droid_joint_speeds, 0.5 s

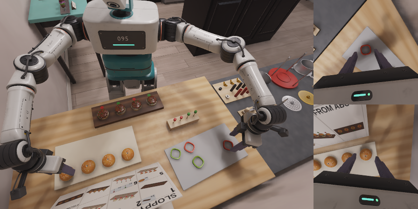R joints 97 15 -110 30 -71 87 -160, 650 -250 65, 0 0 -100, -10 -99 0, 74. L joints 105 48 -119 47 -70 84 -112, 564 499 65, 0 0 -100, 95 -31 0, 67. Torso joints 339. Base. Camera 774 89 736, -54 8 -84, 7 100 5

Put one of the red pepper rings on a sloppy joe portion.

[0.00, 0.00, 0.00, 0.00, 0.00, 0.00, 0.00, 0.42, -0.09, 0.00, 0.01, 0.00, 0.00, -0.08, 0.05, 0.48, 0.000, 0.000, 0.000, 0.000]
